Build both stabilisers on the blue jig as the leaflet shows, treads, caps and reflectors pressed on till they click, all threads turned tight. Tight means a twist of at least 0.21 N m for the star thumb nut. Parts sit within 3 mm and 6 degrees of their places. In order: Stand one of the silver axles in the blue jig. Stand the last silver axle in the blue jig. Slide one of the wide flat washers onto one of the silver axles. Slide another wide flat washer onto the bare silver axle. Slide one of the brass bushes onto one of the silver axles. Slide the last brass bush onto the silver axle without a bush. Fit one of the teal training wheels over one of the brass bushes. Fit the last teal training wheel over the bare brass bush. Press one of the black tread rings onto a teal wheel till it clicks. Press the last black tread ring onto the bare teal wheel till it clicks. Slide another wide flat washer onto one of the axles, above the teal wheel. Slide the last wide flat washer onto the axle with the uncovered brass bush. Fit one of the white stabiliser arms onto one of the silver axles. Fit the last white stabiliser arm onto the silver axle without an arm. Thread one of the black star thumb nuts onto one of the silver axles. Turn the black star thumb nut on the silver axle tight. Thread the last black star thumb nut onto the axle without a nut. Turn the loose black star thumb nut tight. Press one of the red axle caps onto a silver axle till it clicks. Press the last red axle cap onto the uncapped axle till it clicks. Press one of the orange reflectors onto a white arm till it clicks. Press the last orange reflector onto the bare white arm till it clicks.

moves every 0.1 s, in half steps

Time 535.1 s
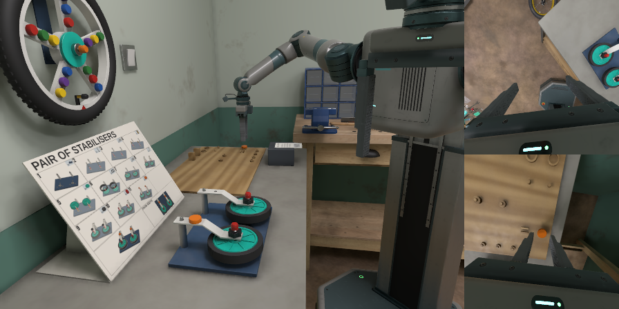C517 R513600622500600500523500597043e586489634 L561541351500600500429500570128e640490323

R503540500
R501544501e485522502
R503538500e487520502
R501530499e489512501
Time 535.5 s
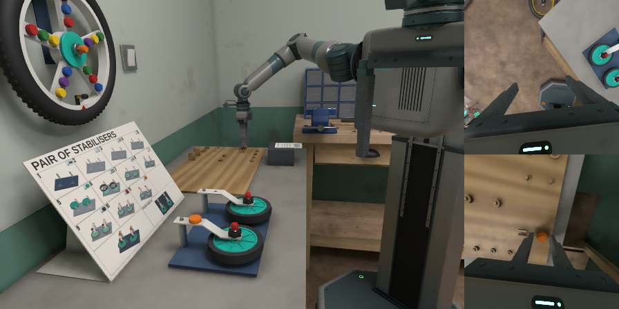C517 R513608622500600500523500597043e583492634 L561541351500600500429500570128e640489323

R503516500
hold
hold
hold
R503498500500500500460
